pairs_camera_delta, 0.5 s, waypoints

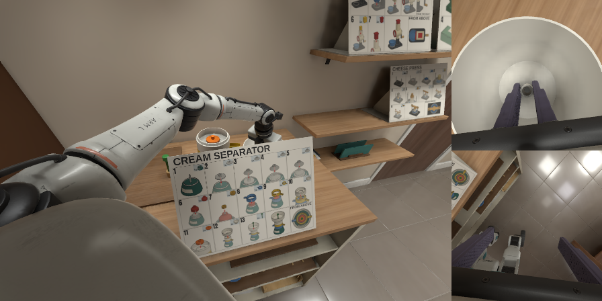R 362 180 167, 0 80 61, 73 42 -55, 128. L 181 35 772, 20 62 76, 73 42 -54, 23. Base. Head 43 38. Camera 538, 0 -79 -61

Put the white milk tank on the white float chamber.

R: position x=+0 y=+0 z=+0 | L: position x=-1 y=-58 z=-44 rotation rx=-0.1 ry=-3.7 rz=-3.0 grip=-23 | base forward=+0 left=+0 turn_left=+0.0 | head pan=-0.1 tilt=+0.0
